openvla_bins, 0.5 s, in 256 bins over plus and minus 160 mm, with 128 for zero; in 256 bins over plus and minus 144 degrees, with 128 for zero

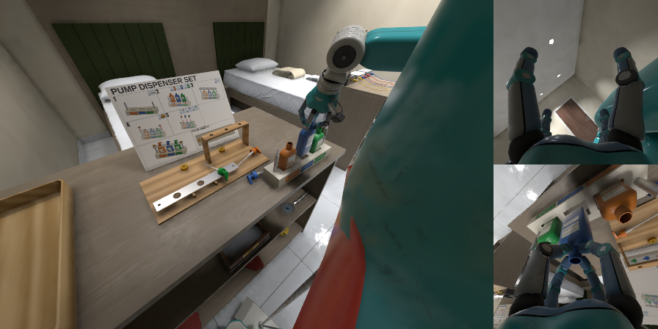R 203 -129 527, -3 52 85, -80 -53 30, 16, tips 0 -15 122, 14 0 122, 0 15 122, -15 0 122. L -185 -163 -239, 81 -35 -47, -3 78 -62, 126, tips 0 73 123, 73 0 123, 0 -73 123, -73 0 123. Base. Head -52 41. Camera 1212, 0 -75 -66

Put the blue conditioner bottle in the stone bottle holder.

126 133 133 126 130 129 3 128 128 128 128 128 128 128 128 128 128 128 128 128 128 128 128 128 128 255 128 128 128 128 128 128 128 128 128 128 128 128 128 128 128 128 128
